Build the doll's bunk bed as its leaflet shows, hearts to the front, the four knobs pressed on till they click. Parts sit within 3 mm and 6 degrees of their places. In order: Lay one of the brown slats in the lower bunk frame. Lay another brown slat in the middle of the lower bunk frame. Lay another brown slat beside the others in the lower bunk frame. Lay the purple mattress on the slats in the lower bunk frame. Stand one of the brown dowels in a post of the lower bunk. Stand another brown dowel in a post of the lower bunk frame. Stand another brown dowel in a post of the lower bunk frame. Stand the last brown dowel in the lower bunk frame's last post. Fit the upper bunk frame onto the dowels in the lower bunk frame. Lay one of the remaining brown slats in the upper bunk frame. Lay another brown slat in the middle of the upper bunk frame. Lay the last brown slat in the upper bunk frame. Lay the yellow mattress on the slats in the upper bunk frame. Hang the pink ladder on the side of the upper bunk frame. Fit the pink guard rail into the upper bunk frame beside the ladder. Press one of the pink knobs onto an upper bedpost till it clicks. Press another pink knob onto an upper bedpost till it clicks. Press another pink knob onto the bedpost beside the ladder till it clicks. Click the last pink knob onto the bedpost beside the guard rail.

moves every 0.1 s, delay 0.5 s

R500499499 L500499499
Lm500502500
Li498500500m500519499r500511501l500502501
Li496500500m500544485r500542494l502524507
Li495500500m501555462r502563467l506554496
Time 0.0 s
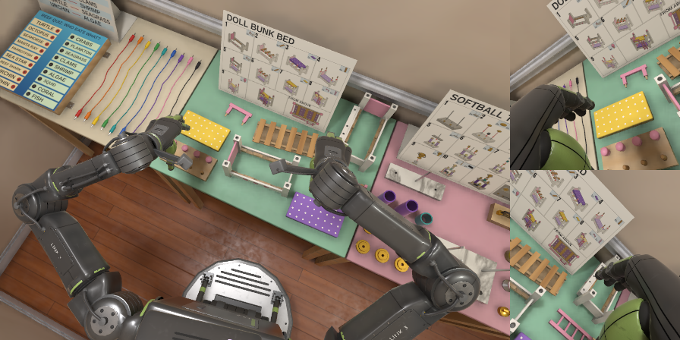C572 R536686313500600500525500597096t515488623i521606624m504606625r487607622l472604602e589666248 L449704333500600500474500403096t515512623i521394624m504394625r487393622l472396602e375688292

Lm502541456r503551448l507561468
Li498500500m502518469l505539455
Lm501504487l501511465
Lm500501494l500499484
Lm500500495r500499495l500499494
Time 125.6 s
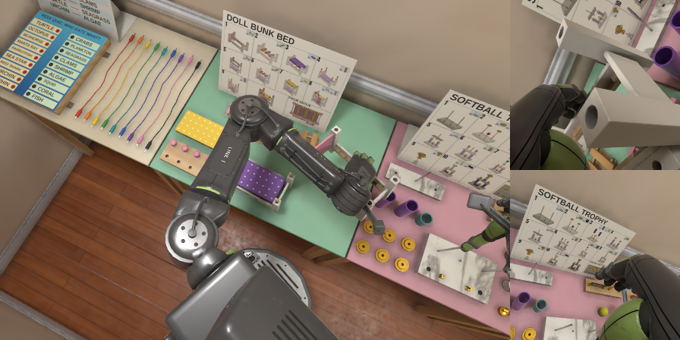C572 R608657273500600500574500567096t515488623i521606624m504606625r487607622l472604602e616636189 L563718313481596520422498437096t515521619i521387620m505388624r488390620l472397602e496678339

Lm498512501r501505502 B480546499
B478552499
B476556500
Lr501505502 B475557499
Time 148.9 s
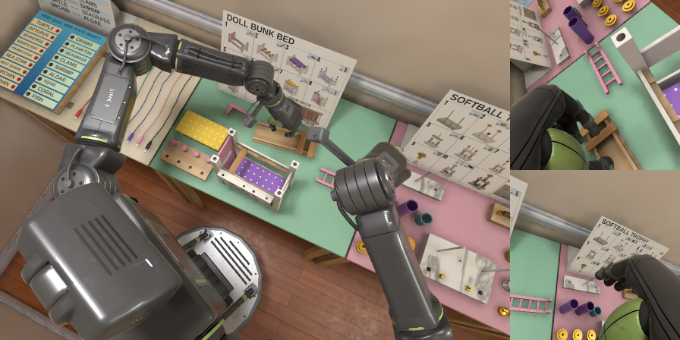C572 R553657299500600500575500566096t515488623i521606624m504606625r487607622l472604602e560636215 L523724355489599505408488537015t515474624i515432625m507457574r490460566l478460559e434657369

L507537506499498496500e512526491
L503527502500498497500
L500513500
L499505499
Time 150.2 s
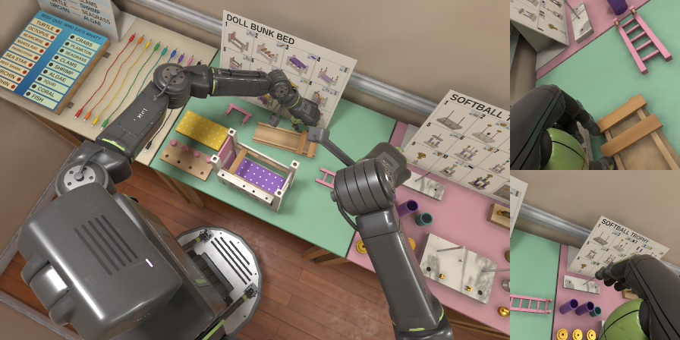C572 R553657299500600500575500566096t515488623i521606624m504606625r487607622l472604602e560636215 L540752367500600499404501529015t515474624i515432625m507457574r490460566l478460559e447680363

L499508498
hold
hold
Lt500495500i500504500
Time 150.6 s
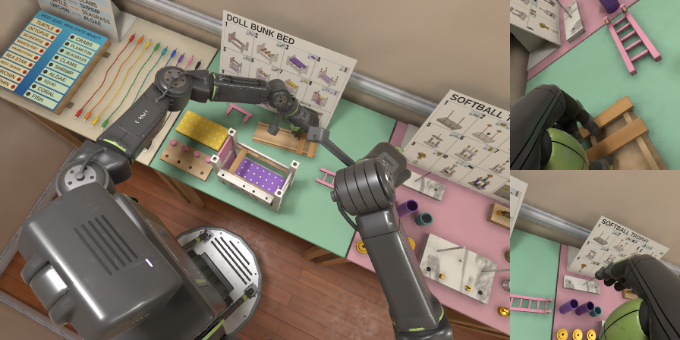C572 R553657299500600500575500566096t515488623i521606624m504606625r487607622l472604602e560636215 L539759362500600499404500529015t515474624i515432625m507457574r490460566l478460559e447684361

hold
Lt500495500
Lt500495500i500504500
Lt500495500i500504500
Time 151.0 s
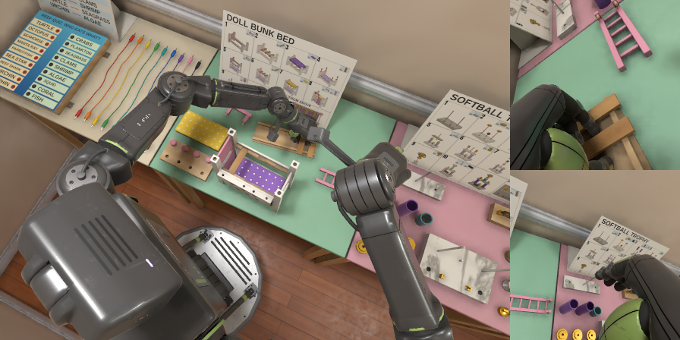C572 R553657299500600500575500566096t515488623i521606624m504606625r487607622l472604602e560636215 L539763361500600499404500529015t515474624i515432625m507457574r490460566l478460559e448685361

Lt500499500i500501500
L499499499t500495498i501504498m500500499
Lt501491497i502509497m500500497r500500497l501500498
Lt501489496i502510497
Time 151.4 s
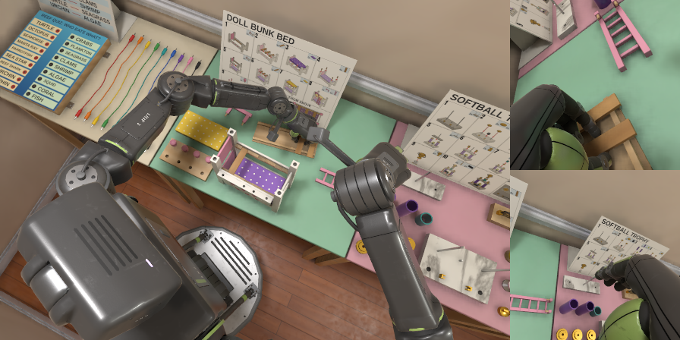C572 R553657299500600500575500566096t515488623i521606624m504606625r487607622l472604602e560636215 L539763361500600499404501529008t515469625i515436625m507457574r490460566l478460559e448685361

Lm500500497l501500497
Li501510497m500500497r500500497
Lm500500497l500500498
Lm500500497r500500497l500500498
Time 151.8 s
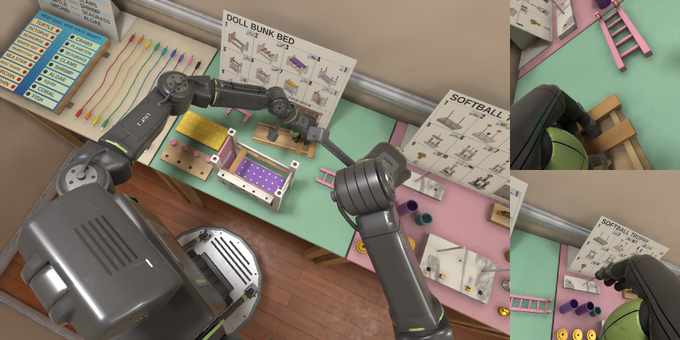C572 R553657299500600500575500566096t515488623i521606624m504606625r487607622l472604602e560636215 L539763361500600499404501529006t515468624i516437625m507456573r490460565l479460559e448685361

L499495499
L499487499m500500497r499500497l500499498
L499476499501501500500e499482506
L497463497502502501500m500500497r500499498l500499498
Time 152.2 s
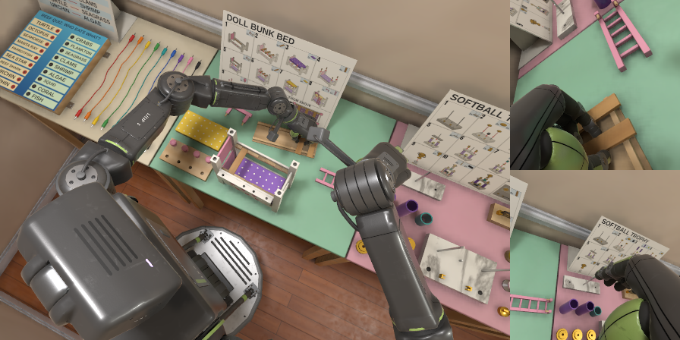C572 R553657299500600500575500566096t515488623i521606624m504606625r487607622l472604602e560636215 L539763361500600499404501529006t515467624i516437625m507456569r491460561l479460556e448685361

L495453495503502503500
L491448491504503504500m500499498r500499499l500499498
L485450486505504504500
L479453481505504504500e485461506
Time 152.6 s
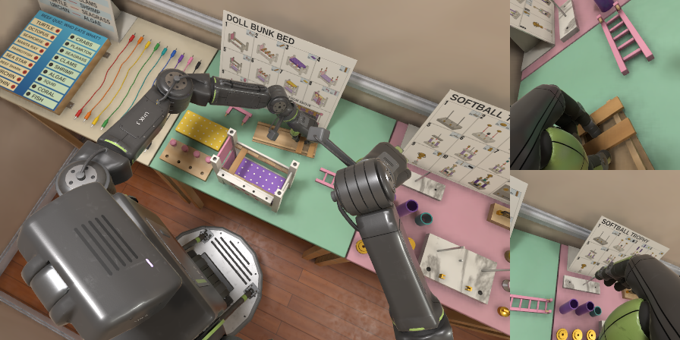C572 R553657299500600500575500566096t515488623i521606624m504606625r487607622l472604602e560636215 L539758361500600500404500530006t515467624i516437625m507456566r490460558l479460553e447681362

L473459476505504504500m500499499r500499499e485462504
L469467471505505504500
L464475467505505505500
L462481465505504505500
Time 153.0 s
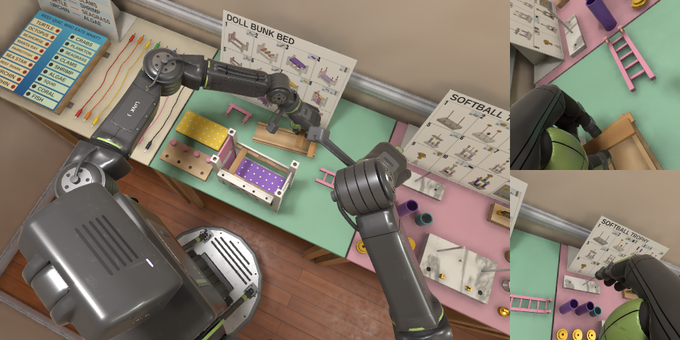C572 R553657299500600500575500566096t515488623i521606624m504606625r487607622l472604602e560636215 L535736357496600506406494534006t515467624i515437625m507455564r490459557l478458551e443666367

L461487464504504505500e486480500
L461491464503504505500e488482499
L464495467503503504500
L471502473503503503500
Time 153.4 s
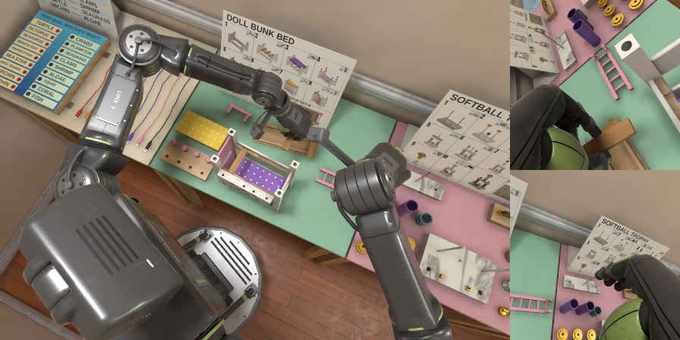C572 R553657299500600500575500566096t515488623i521606624m504606625r487607622l472604602e560636215 L522722346491598515409486539006t515467624i515437625m507454563r490458556l478458551e434651368

L479507481502502503500
L488512489
L494513494
L497507497
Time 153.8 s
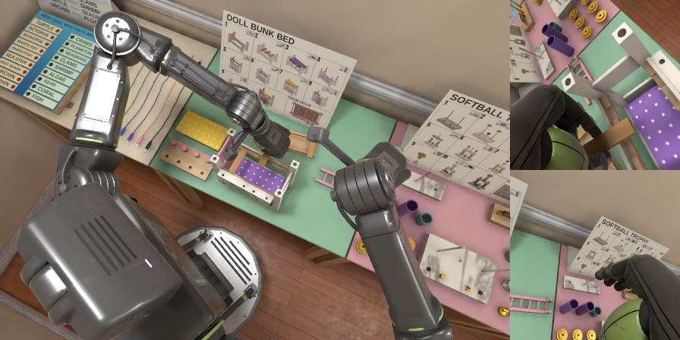C572 R553658299500600500575500566096t515488623i521606624m504606625r487607622l472604602e560636215 L505718331487597522412478543006t515467624i515437625m507454563r490458556l478458551e428643368

L499501499
L499499499
hold
L499500499
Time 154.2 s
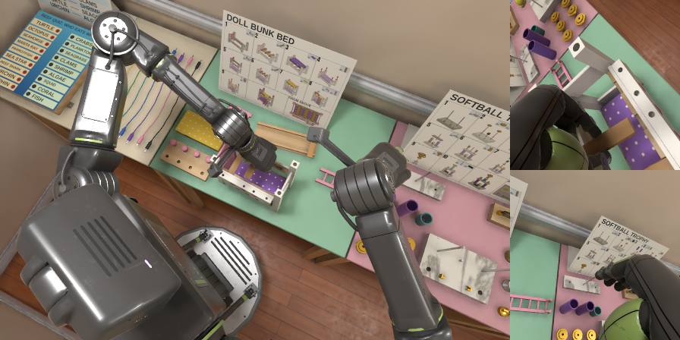C572 R553657299500600500575500566096t515488623i521606624m504606625r487607622l472604602e560636215 L499722326484596524414475544006t515467624i515437625m507454563r490458556l478458551e428645368

L500502498501500498500
L501503498501499497500
L500504498
L499504499
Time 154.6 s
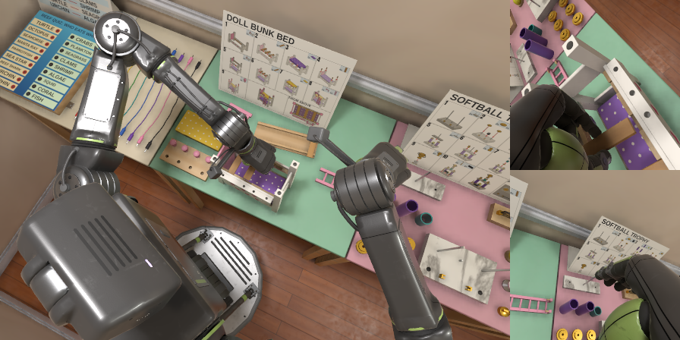C572 R553657299500600500575500566096t515488623i521606624m504606625r487607622l472604602e560636215 L499723326484596524414475544006t515467624i515437625m507454563r490458556l478458551e428645368

L499505499500500499500
L499504499
L498504498
L498504498499500501500
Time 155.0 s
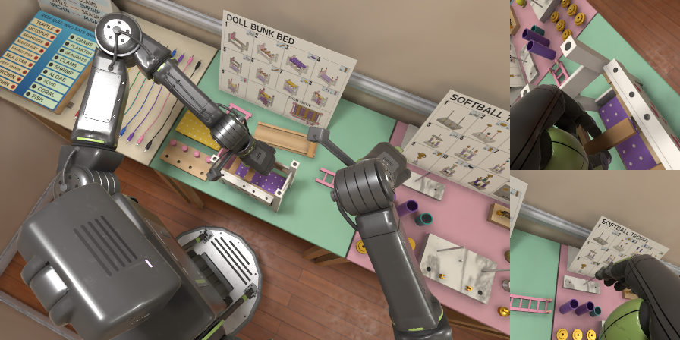C572 R553657299500600500575500566096t515488623i521606624m504606625r487607622l472604602e560636215 L499724325487596524413477543006t515467624i515437625m507454563r490458556l478458551e429646369

L499504498497500502500e502499500
L500504500495500503500
L500504500494500503500
L500505500494500503500
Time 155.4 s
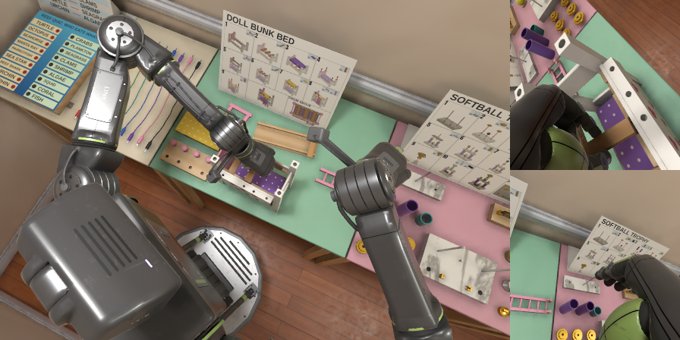C572 R553657299500600500575500566096t515488623i521606624m504606625r487607622l472604602e560636215 L499727325487596524412478543006t515467624i515437625m507454563r490458556l478458551e429648369

L500504501495500503500
L501502500497500502500
L502500498498500499500
L500500499496500492500
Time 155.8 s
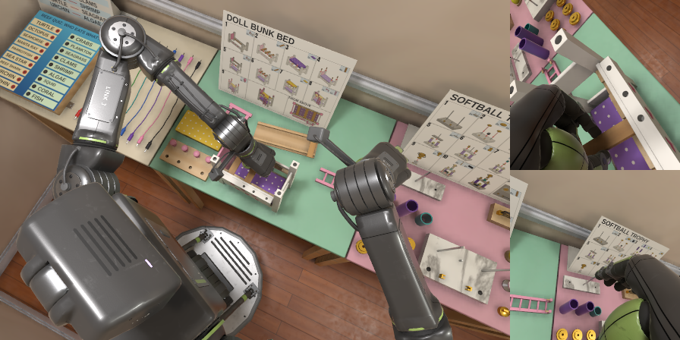C572 R553657299500600500575500566096t515488623i521606624m504606625r487607622l472604602e560636215 L499729325483597518413477544006t515467624i515437625m507454563r490458556l478458551e429648369

L497500501492500484500
L496500501492500486500
hold
hold
